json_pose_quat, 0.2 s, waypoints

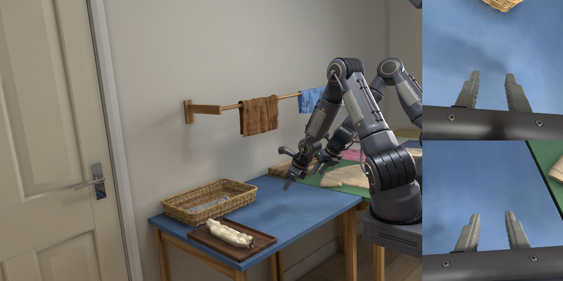R 527 -123 120, 58 4 -82, -26 -94 -23, 34. L 526 97 121, 57 -5 -82, 26 -94 24, 34. Base. Camera -398 1241 631, 76 -62 -20, -65 -76 -9
{"right": {"position": [0.527, -0.123, 0.120], "rotation": [0.073, -0.940, 0.159, -0.294], "gripper": 0.034}, "left": {"position": [0.526, 0.097, 0.121], "rotation": [0.079, 0.940, 0.162, 0.290], "gripper": 0.034}, "base": [0.000, 0.000, 0.000]}

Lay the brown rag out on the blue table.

{"right": {"position": [0.528, -0.123, 0.120], "rotation": [0.072, -0.940, 0.158, -0.294]}, "left": {"position": [0.526, 0.098, 0.121], "rotation": [0.079, 0.940, 0.162, 0.289]}, "base": [0.000, -0.001, 0.000]}
